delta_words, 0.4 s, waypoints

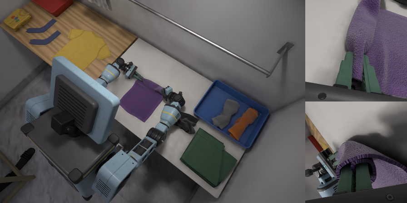R 7 1226 552, -59 51 62, 14 83 -54, 3. L -150 1246 663, 79 43 -44, -49 -1 -87, 12. Base. Camera 1267, -4 94 35, 100 5 0

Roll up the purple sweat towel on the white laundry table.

R left 2 down 1 away 2 tipaway 0 open 15 L down 1 tipaway 0 close 3 B500500500
